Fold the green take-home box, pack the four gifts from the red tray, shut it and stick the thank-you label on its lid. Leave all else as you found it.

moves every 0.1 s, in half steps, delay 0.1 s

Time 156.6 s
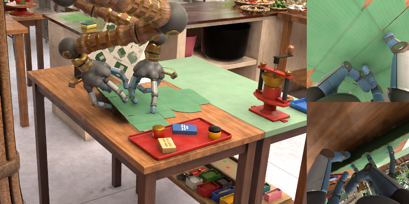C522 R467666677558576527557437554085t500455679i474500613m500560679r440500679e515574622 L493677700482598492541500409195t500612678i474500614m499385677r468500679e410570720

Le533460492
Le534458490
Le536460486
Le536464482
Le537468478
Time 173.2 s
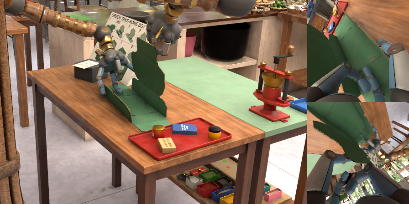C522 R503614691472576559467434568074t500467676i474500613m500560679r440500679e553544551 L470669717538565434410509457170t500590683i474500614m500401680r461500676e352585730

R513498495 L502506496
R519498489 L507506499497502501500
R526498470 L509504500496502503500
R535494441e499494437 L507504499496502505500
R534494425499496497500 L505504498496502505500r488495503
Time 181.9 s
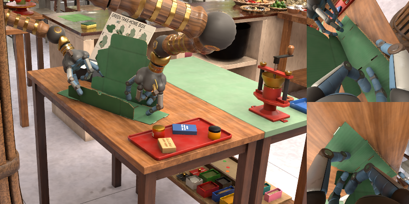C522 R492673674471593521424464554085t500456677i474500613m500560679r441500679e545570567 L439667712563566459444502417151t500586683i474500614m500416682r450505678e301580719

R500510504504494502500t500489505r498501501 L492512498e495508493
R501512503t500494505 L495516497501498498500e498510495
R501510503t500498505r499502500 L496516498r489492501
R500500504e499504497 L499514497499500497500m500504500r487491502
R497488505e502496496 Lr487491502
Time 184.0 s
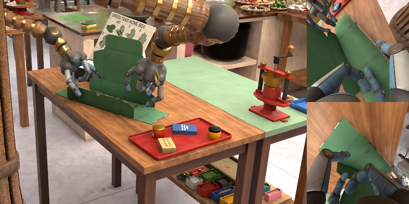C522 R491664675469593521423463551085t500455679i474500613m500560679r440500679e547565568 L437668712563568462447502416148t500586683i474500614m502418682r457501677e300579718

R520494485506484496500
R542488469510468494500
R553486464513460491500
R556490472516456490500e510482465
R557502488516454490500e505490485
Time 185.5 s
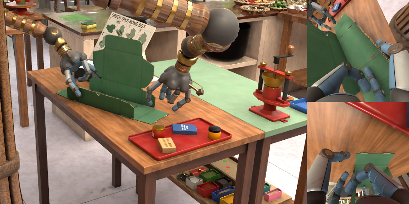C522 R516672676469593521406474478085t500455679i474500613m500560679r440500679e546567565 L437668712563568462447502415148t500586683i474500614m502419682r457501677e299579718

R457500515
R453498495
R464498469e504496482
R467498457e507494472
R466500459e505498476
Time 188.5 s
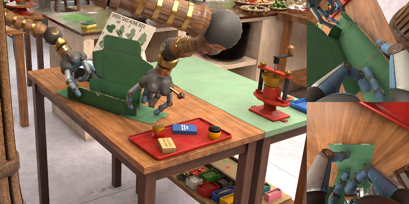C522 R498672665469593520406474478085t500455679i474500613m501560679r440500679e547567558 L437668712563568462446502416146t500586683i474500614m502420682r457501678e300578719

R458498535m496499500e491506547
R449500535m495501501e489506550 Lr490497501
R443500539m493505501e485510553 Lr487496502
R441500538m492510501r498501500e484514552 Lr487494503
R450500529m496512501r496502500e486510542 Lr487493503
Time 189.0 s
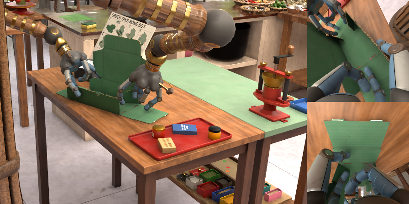C522 R486672677469593521406473478082t500455679i474500613m496557679r442499679e545569571 L437668712563568461446502416148t500587683i474500614m502420682r458501677e300579718

R499500497m503511500r495502500e499502502
R551498465m509506499r495501499e514490458
R581498444e521486430
R583500440501502503500m505489499r503497500e517488428
R563496457497514510500m503488499
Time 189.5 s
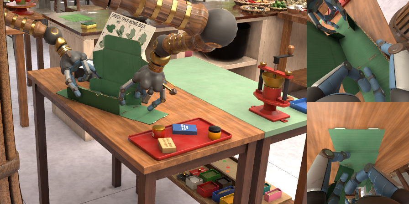C522 R491672673470593521406474479093t500455679i474500613m500568679r437502678e546568567 L437668712563568462446502416148t500587683i474500614m502420682r458500677e300578719

R540488477493530519500m499490500r504499501 Lr488500502
R528486489491536522500m498498500 Lr487500503
R525486490490536524500 Lr487500503
R526486488492536525500m499502500
R527486486493538523500e495516460 Lr487497503
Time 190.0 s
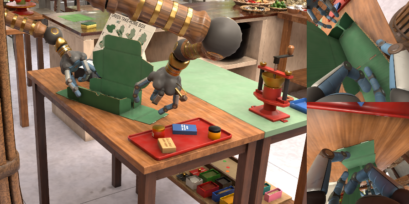C522 R503669666459588526411456507083t500455679i474500613m500558678r441500679e546571552 L437668712563568462446502416147t500587683i474500614m502420682r458502677e300579719

R524492487490536524500r499500500 Lr487495503
R524500492492534525500
R521512494491534527500
R516516494491530527500
R511512496494518517500
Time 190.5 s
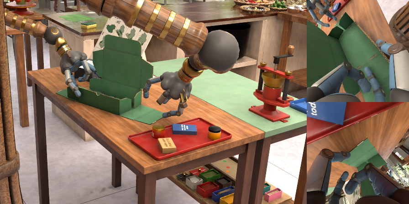C522 R509669664449579535431439539084t500455679i474500613m500559678r440500679e544578541 L437668712563568462446502416146t500586683i474500614m502420682r457501678e300579719

hold
hold
hold
R488502501499500497500
R478506505496502494500e508484515
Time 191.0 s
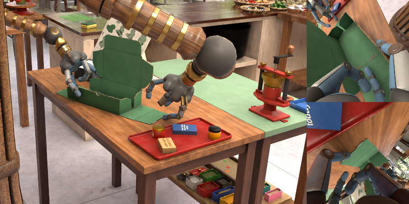C522 R510670664447577536436436543084t500455679i474500613m500559678r440500679e542581540 L437668712563568462446502416146t500586683i474500614m502420682r457501678e300579719

R479508507495502491500
R485506508496500494500
R485502508502500505500
R485498508510500516500t500497502
R480490508511500514500
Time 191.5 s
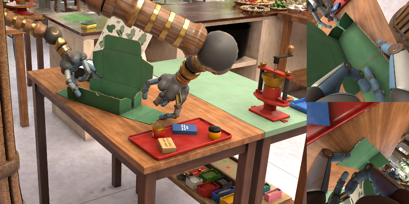C522 R507670665449579535436438545085t500454678i474500613m500559678r440500679e543579543 L437668712563568462446502416146t500586683i474500614m502420682r457501678e300578719

R476482513t500501502
R473478514t500507500e501500507
R477476511t500515497e503496508
R476472513t500523494
R475472515t500522493
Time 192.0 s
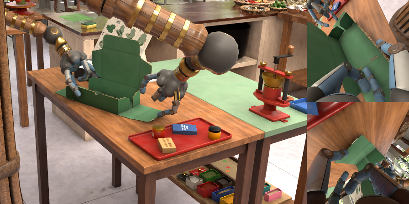C522 R504666667447576537437435544093t500447682i474500613m500559678r440500679e543579542 L437668713563568462446503416146t500586683i474500614m499421682r457498678e299578719

R470474516t500522493
R462478519t500519492 Lr490505501
R456486523t500509496 Lr489508501
R464490520505498504500t500489504 Lr488509502
R495488497506490496500t500477509e501496503 Lr487509502
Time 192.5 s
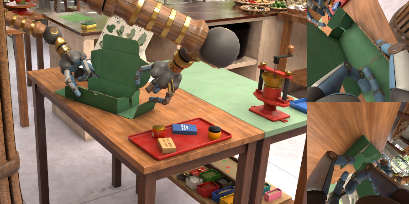C522 R497659672446576537438435543064t500475671i474500613m500559678r440500679e544577545 L437668713563568462446503416146t500586683i474500614m498421682r458498677e299578718

R524490474511480487500t500477509e506484487 Lr487509502
R538510463513470477500t500476508e506484483
R539530461515460469500t500482504e504488491
R532542467516452463500t500499500e505486504
R522548473517448461500t500508498e506488516
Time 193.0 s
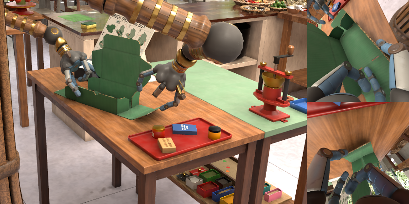C522 R505662664453582532418446517096t500443682i474500613m500559678r440500679e546573543 L437668713563568462446503416146t500587683i474500614m498422682r458501677e299579718

R510548480517446466500t500511497e503494521
R502542487514452471500t500507498
R499524493508470484500
R500508496503490495500
hold
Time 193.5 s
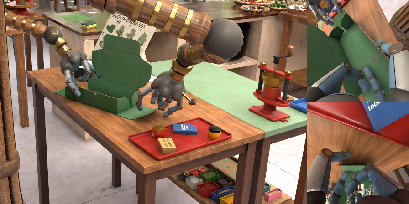C522 R507672661462589526408467478085t500455679i474500613m500559678r440500679e546571546 L437668713563568462446503416146t500588683i474500614m498422682r458501676e299579718

hold
R480506499
R461512499500502500500
R455508500
R461504503t500499501
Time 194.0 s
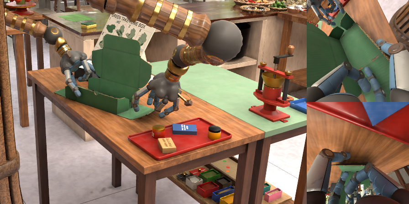C522 R502673661463589526408468478083t500457678i474500613m500559678r440500679e546572547 L437668713563568462446503416146t500588683i474500614m498422682r458501676e299579718

R463502507t500498502e499502524
R463496508t500497503e500500522
R465476508501500503500t500495503
R468454507502500505500
R473438509506500510500t500499499
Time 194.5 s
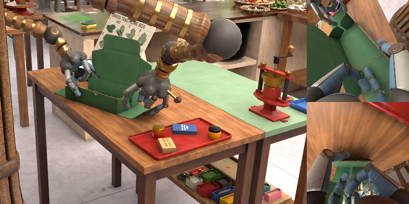C522 R493670663463589527408468478087t500453681i474500613m500559678r440500679e546572550 L437668713563568462446503416146t500588683i474500614m498422682r458502676e299579719

R473432514510500516500t500503497
R471432519515500523500t500504496e495512478
R462436524518500527500t500507495 Lr487497503
R452446530520500528500t500509496 Lr487496503
R444458537519500525500t500509497 Lr487495503
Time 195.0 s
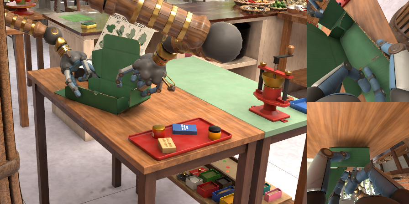C522 R485654668450579535414457475085t500454677i474500613m500559678r440500679e546573545 L437668713563567462446503416146t500588683i474500614m498422682r458501676e299579718

R438474541515500520500t500506501e477552515 Lr487496503
R438488541512500517500t500501504e478546527 Lt500498500
R448504535509500513500t500497505e479544525 Lr487498503
R461512525506500510500t500490505e480540519
R478512514t500484504e485526513
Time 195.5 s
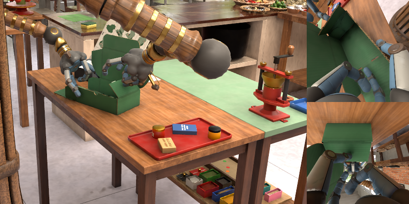C522 R468648680437563545423445468078t500461679i474500613m500559678r440500679e540586548 L437669713563568462446502416146t500587683i474500614m499421682r458499677e299579719

R494506504t500484502e494510504
R520496485t500490499e504494487
R541488471499500497500t500493497
R551484463497500496500t500499496
R552486461497500496500t500507496
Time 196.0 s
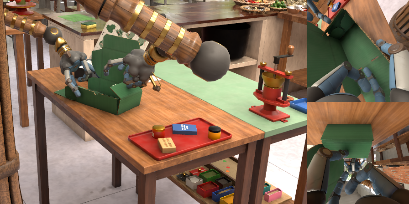C522 R472647677437563545422446468092t500447679i474500613m500559678r440500679e540587546 L437669713563568462446502416146t500587683i474500614m499421682r458499677e299579719

R565494454495500493500t500515497e511470459
R577502446492498489500t500515498e514462458
R588516447492498489500e511468463
R586526455492500489500e507478472
R553518473e504488487
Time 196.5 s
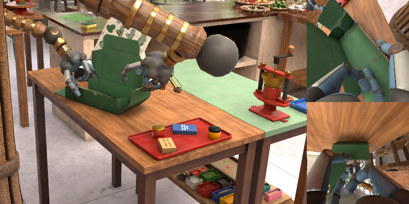C522 R489648666442569542419450470077t500463675i474500613m500559678r440500679e542579534 L437669713563568462446502416146t500587683i474500614m499421682r458499677e299578719

R518506491e502496501
hold
hold
Rt500498501
Rt500494503
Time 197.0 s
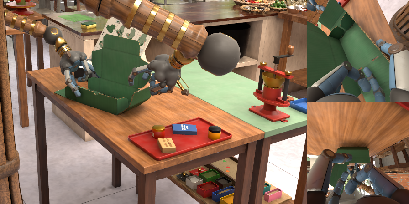C522 R496650662443572540418451472076t500464675i474500613m500559678r440500679e543578532 L437669713563568462446502416146t500587683i474500614m499421682r458499677e299578719

Rt500492503
hold
Rt500497501
hold
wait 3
R530522493497500496500
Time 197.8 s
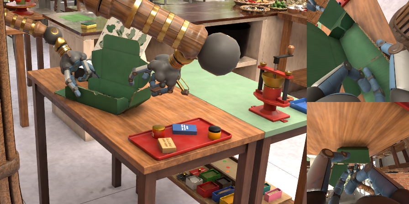C522 R496650662443572540418451472084t500455679i474500613m500559678r440500679e543578532 L437669713563568462446502416146t500587683i474500614m499421682r458499677e299578719

R555544487495500493500
R543552490492500489500
R510548498492500489500e506494525
R473532514502500501500e494518522
R447514527511500514500r500499500e479548512
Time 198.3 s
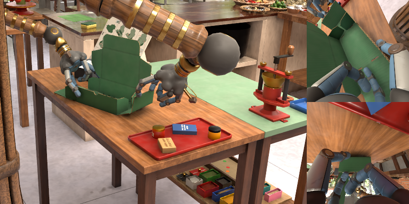C522 R504661661448577537415455474084t500455679i474500613m500559678r440501679e543578534 L437669713563568462446502416146t500587683i474500614m499421682r458499677e299578719

R440498527510500516500e478548509
R446488525509500513500r502499500e484532510
R449486526508500511500r502500500
R449490526508500511500r502501500
R450496529508500511500r502502500
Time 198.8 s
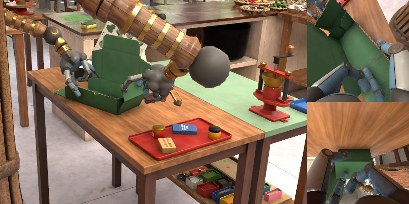C522 R489660669439566543421447469084t500455679i474500613m500559678r441499679e538588537 L437669713563568462446502416146t500587683i474500614m499421682r458499677e300578719

R452500530506500510500r500503500
R457500524r498503500e493516523
R465502516501500498500r496502500e506496525
R475502515495500491500r495500500
R483502516493502488500r495498501
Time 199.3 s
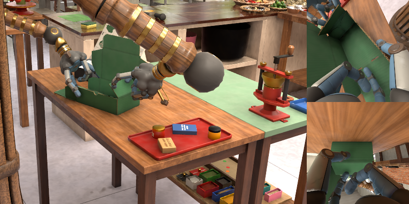C522 R477660676436562545423445467084t500455679i474500613m500559678r440502679e535593542 L437669713563568462446502416146t500587683i474500614m499421682r458499677e299578719

R490502511494500490500r497496501
R496502503497500496500m500501501r501498500
Rm499501501r503500499
Rt500500501r507500499
R501500498498500499500r503501500
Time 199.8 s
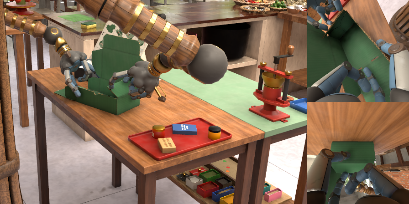C522 R476660678440567543420448470085t500455679i474500613m500560679r438499679e538589548 L437669713563568462446502416146t500587683i474500614m499421682r458499677e300578719

R501500503492500489500
R498502508486498478500m501500500
R495504511481498471500r500499500
R495506511479500470500t500500499r499498500e523426589
R494506508479502470500m500499499r498497500e514428596
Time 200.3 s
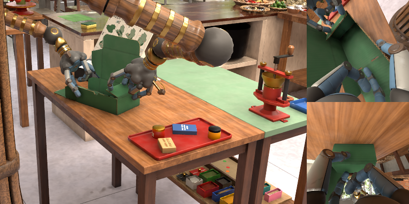C522 R476662679451580534413458475085t500455679i474500613m500561679r441501679e543580558 L437669713563568462446502416146t500587683i474500614m499421682r458499677e299578719

R493508505479500470500m499498499r497496501e503440595
R493510505479500470500
R494510504481500471500
R495512502479500470500m500501500r499500500
R497514501479500470500r501502500
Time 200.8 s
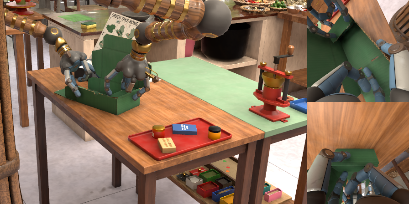C522 R475664680476595518404479481084t500455679i474500613m500559678r439498679e544564581 L437669713563568462446502416146t500587683i474500614m499421682r458499677e299578719

R503518499479500470500r503505499
R508520493479500470500m500500501r505506499
R516524494485500477500m501500501r505505498
R519530498491498487500m505500502r505501499e481498535 Lr487503503
R524528496m507500501r500497500 Lr487505503
